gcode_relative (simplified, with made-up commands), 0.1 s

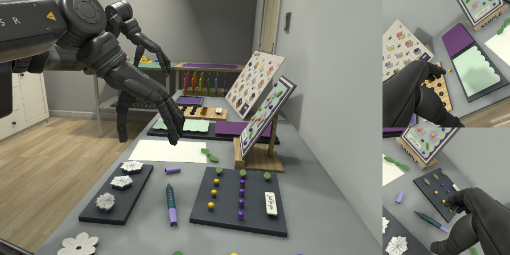R 558 -146 143, -1 3 -100, 98 21 0, 74, tips 15 2 124, 21 91 126, 4 92 125, -12 92 122, -28 95 107. L 462 347 189, 0 0 -100, -100 0 0, 96, tips 15 12 123, 21 -106 124, 4 -106 125, -13 -107 122, -28 -104 102. Base. Camera 664 -625 325, -5 95 -32, 100 6 3

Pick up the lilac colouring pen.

T1 G91 G1 X3.1 Y-0.1 Z-4.6 A0.3 B0.0 C0.0 S54.1
T1 M100 (thumb) 0.0 4.7 0.0
T1 M100 (index) 0.0 -4.0 0.0
T1 M100 (middle) 0.0 -3.4 0.0
T1 M100 (ring) 0.0 -3.4 0.0
T1 M100 (little) -0.2 -4.0 0.4
